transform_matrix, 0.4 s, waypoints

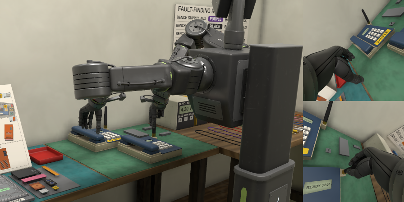R 431 -23 83, 2 -2 -100, 83 -56 3, 10, tips 14 26 105, 20 47 105, 6 51 106, -9 35 47, -18 35 43. L 425 289 117, 0 0 -100, -99 17 0, 60, tips 12 -3 105, 17 -75 105, 4 -76 106, -11 -76 102, -22 -76 91. Base. Camera -717 1120 526, 70 -68 -21, -69 -72 5
right matrix: 0.562 0.827 0.018 0.431 0.827 -0.561 -0.019 -0.023 -0.006 0.025 -1.000 0.083; gripper: 0.010; thumb: 0.014 0.026 0.105; index: 0.020 0.047 0.105; middle: 0.006 0.051 0.106; ring: -0.009 0.035 0.047; little: -0.018 0.035 0.043
left matrix: -0.170 -0.986 0.000 0.425 -0.986 0.170 0.001 0.289 -0.001 0.000 -1.000 0.117; gripper: 0.060; thumb: 0.012 -0.003 0.105; index: 0.017 -0.075 0.105; middle: 0.004 -0.076 0.106; ring: -0.011 -0.076 0.102; little: -0.022 -0.076 0.091
base: 0.000 0.000 0.000

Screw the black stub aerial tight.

right matrix: -0.372 0.928 0.016 0.430 0.928 0.372 0.005 -0.022 -0.001 0.017 -1.000 0.083; gripper: 0.016; thumb: 0.014 0.024 0.105; index: 0.020 0.052 0.105; middle: 0.006 0.054 0.106; ring: -0.009 0.035 0.049; little: -0.018 0.035 0.045
left matrix: -0.169 -0.986 0.000 0.425 -0.986 0.169 0.001 0.289 -0.001 0.000 -1.000 0.117; gripper: 0.061; thumb: 0.013 -0.003 0.105; little: -0.023 -0.077 0.091
